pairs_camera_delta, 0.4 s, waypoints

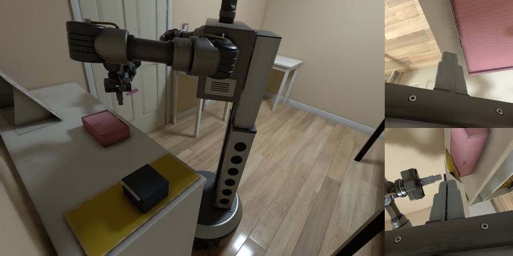R -407 -280 1139, -10 75 -65, -10 65 76, 0. L -347 -125 936, -14 71 69, -95 10 -29, 0. Base. Camera 1407, 9 -83 -55

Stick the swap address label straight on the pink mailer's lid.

R: position x=-17 y=+46 z=-108 rotation rx=+7.8 ry=+21.0 rz=+6.2 grip=+1 | L: position x=-71 y=+3 z=-41 rotation rx=-3.2 ry=-11.5 rz=-12.4 grip=+1
